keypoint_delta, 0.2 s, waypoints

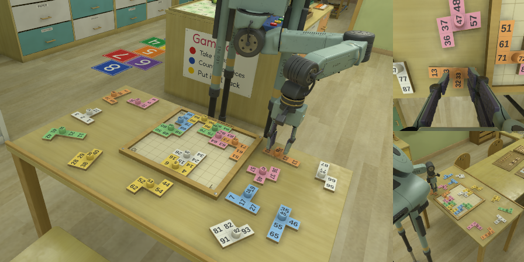R 301 556 774, 0 100 0, -83 0 55, 40. Base. Camera 603, 4 56 83, 100 -8 0

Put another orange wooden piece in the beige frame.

R500512500477500515523500485 B500500500
